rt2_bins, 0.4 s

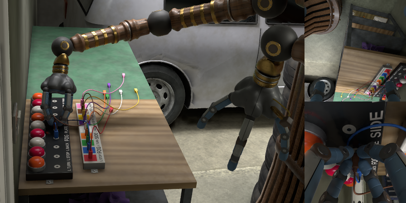R 846 -248 56, 9 50 -86, -59 72 36, 17, tips 0 -17 179, 18 0 178, 0 19 179, -19 0 179. L 395 368 322, 5 -20 -98, 53 83 -15, 195, tips 0 110 179, 110 0 179, 0 -110 179, -110 0 179. Base. Camera 892 1336 885, -23 -88 -42, -97 21 10

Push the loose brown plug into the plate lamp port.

0 127 127 130 83 136 127 253 128 128 128 128 128 128 128 128 128 128 128 128 128 128 128 128 128 128 0 128 128 128 128 128 128 128 128 128 128 128 128 128 128 128
